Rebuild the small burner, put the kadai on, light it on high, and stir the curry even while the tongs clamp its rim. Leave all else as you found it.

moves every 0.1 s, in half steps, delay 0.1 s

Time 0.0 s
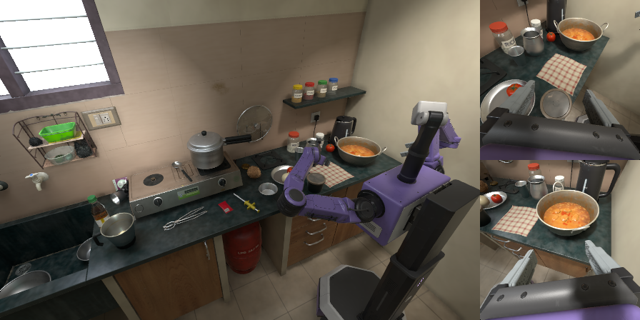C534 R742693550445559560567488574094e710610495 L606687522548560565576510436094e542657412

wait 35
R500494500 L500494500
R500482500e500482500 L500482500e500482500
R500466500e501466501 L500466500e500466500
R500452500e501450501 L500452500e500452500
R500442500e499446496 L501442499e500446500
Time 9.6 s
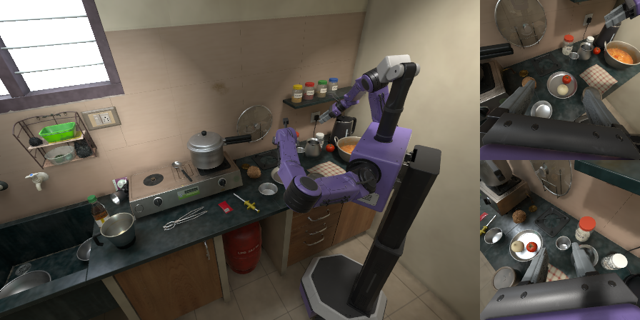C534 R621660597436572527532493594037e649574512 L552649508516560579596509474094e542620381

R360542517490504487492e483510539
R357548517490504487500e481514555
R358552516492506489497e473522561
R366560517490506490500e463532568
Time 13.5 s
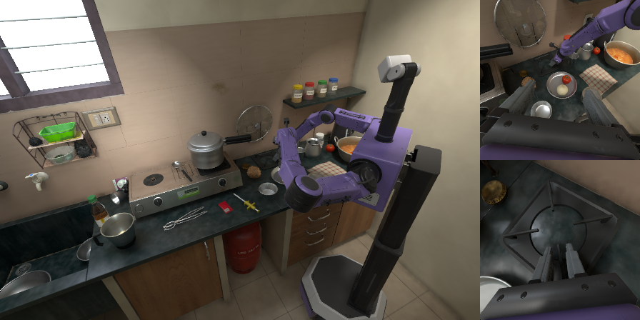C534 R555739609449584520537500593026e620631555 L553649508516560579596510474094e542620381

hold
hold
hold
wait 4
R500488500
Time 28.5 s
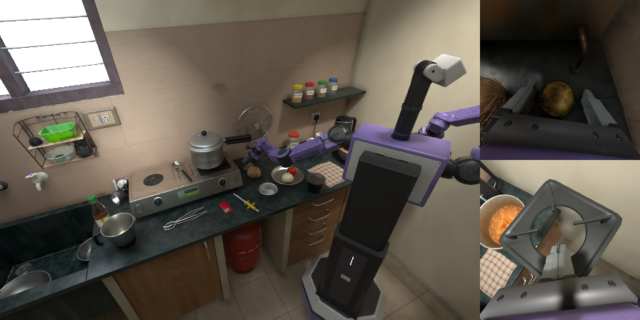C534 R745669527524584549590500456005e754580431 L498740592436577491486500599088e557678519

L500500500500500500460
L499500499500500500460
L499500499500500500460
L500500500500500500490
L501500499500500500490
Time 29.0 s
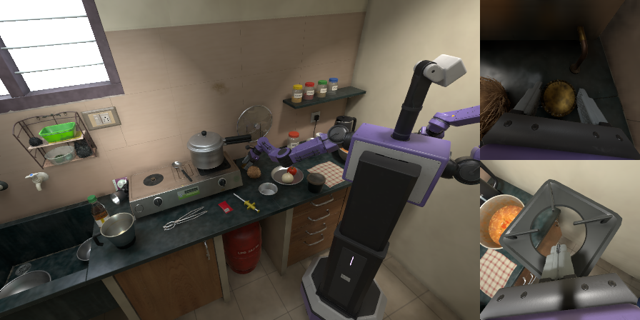C534 R745669527524584549590500456005e754580431 L498740592436577491486500599067e557678519

L501500499500500500490
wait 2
L500488500
L501476499
L511458503500504500500
L530446504500508500500
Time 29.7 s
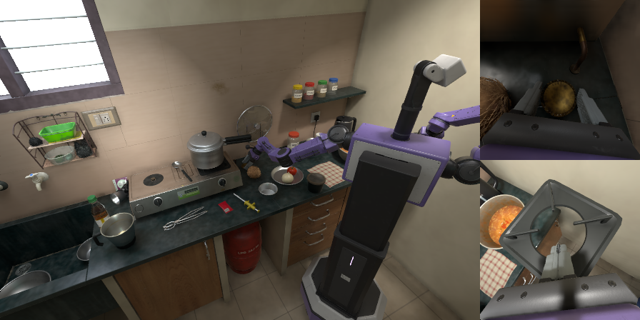C534 R745669527524584549590500456005e754580431 L498739592436577491486500599067e556677519

L559442509500518500500
L590444512500528500500
L616450518500536500500
L631456522500540500500e492488466
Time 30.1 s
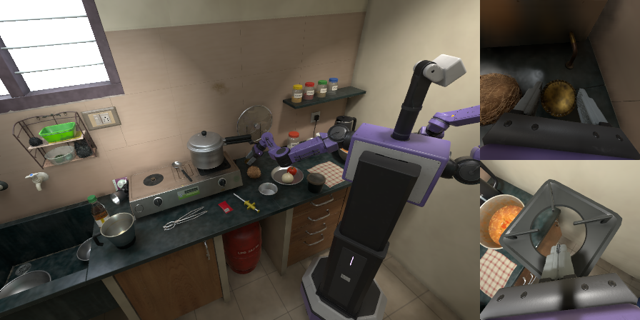C534 R745669527524584548590500456005e754580431 L506730594436577497495500600067e553673513

L637460522500540500500
L640460522500542500500
L641460521499542499500
L641460521499544499500
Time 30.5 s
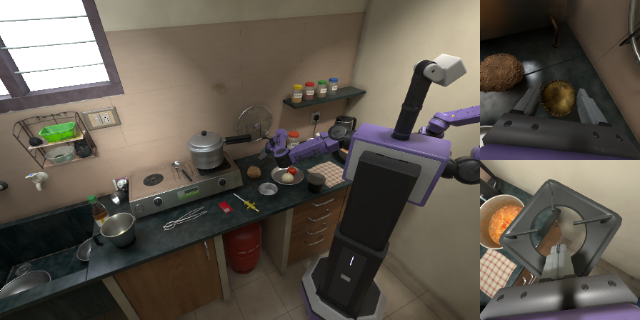C534 R745669527524584549590500456005e754580431 L530722598437576513520499598067e552671508

L643460522500544500500
L643460522500544500500
L643458522500542500500
L643458522500542500500
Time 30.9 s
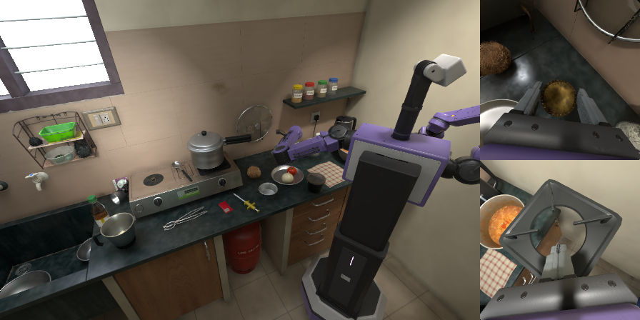C534 R745669527524584549590500456005e754580431 L555715602442576529545500590067e550667510

L646458522500542500500
L646458522500544500500
L646458522499544499500
L644458521499544499500
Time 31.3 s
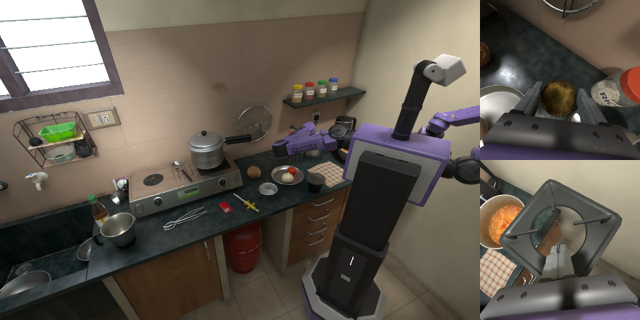C534 R745669527524584549590500456005e754580431 L580708605451576542566500576067e550662520

L646458519500544500500
L646458519501544499500
L647458518501544499500
L646456519501544499500
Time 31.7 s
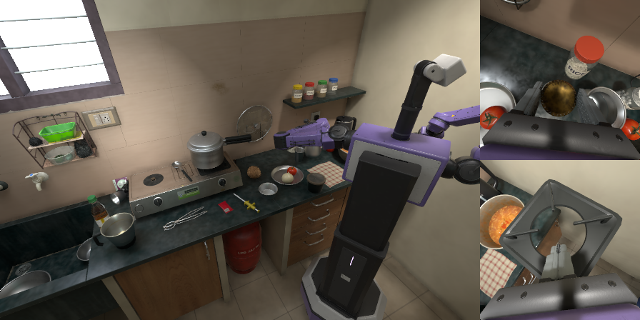C534 R745669527524584549590500456005e754580431 L605701609464576553583501556067e554657535

L647456521500544500500
L646456519500544500500
L641456518501542499500
L633460515500540497500
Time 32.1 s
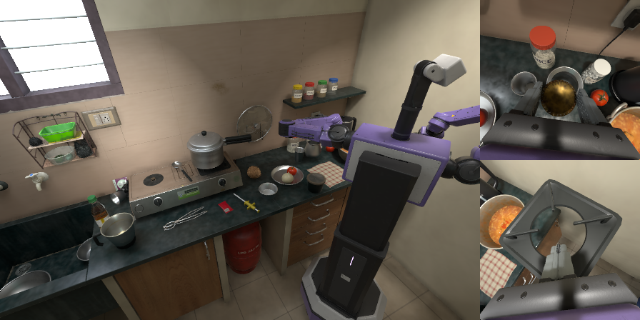C534 R745669527524584549590500456005e754580431 L630694613478576561594501533067e563646553

L607466512500532497500
L578474508500524497500
L542484503
hold
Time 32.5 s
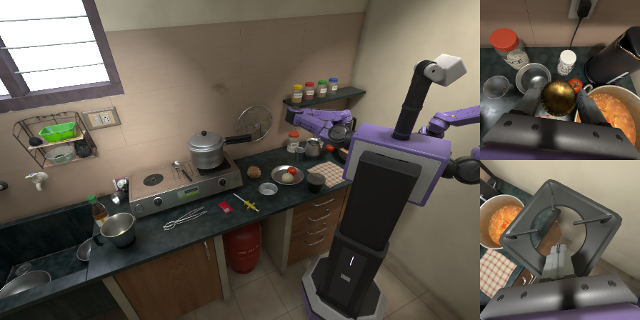C534 R746669527524584549590500456005e754580431 L650689615491577564599500513067e574633563

L504496501500502500500
hold
L500498500
hold
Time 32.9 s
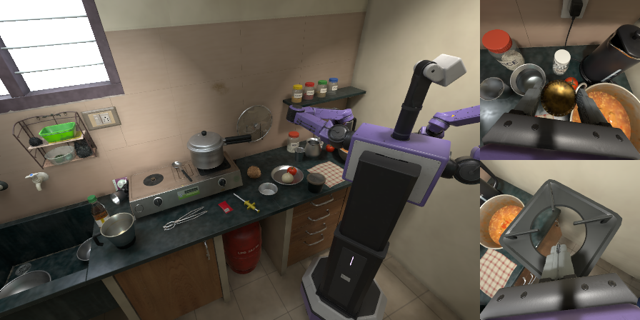C534 R745669527524584549590500456005e754580431 L652688615493577564599500511067e575632564

B495500494
B486500483
B475501470
R496494490 L497492491 B465501458
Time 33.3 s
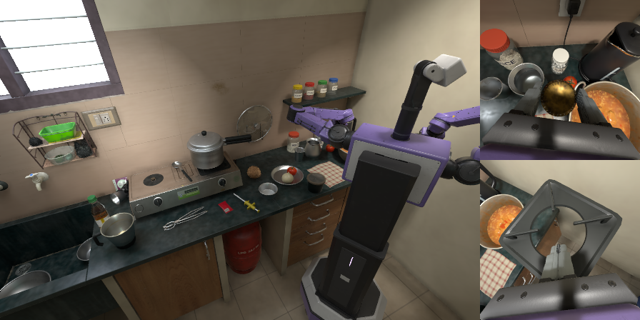C534 R746670522525584547588500453005e750580423 L656689614495577563600500507067e577632563

R496494487 L499492490 B456502448
B448503439
R497496494 L500498497 B441503431
B437504426
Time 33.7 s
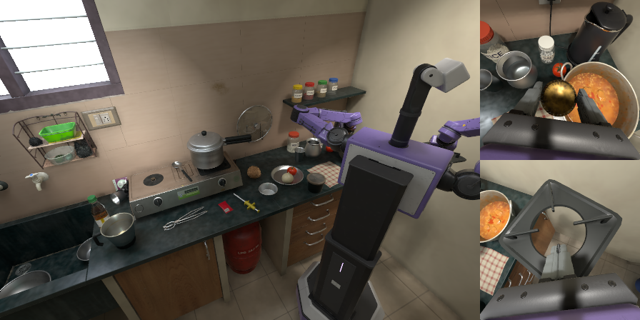C534 R743670496531584544581500442005e736580401 L666688599504577564600500494067e581632561

L497498497501502499500 B434505421
R497494497 L497496497 B432505419
B432505422
R497496500 B435505423
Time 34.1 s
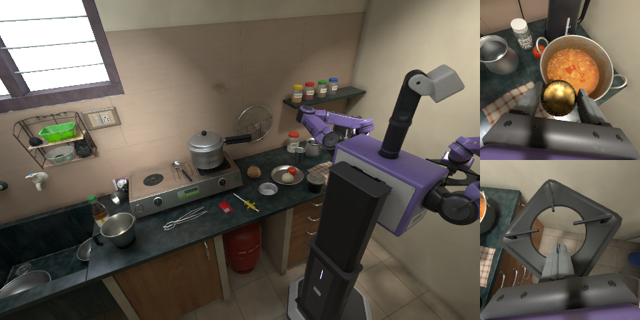C534 R731670456540584536566500425005e703580365 L680688574518577562596500471067e588632556

B439504427
B444504435
B451503443
R501498504 L500502503 B459502452
